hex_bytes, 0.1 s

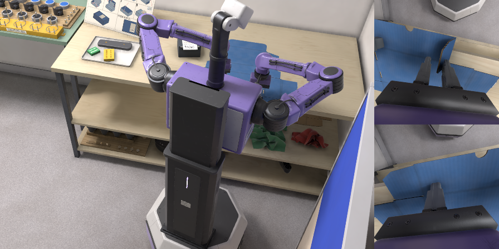R 395 1326 1533, 0 100 0, -98 0 20, 0. L 217 1274 1567, 14 99 -3, -97 14 19, 28. Base. Camera 2081, 3 71 71, 100 -4 0

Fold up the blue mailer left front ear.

800800800800800800FFF7FE7C686C86A7F6801B4D800800800
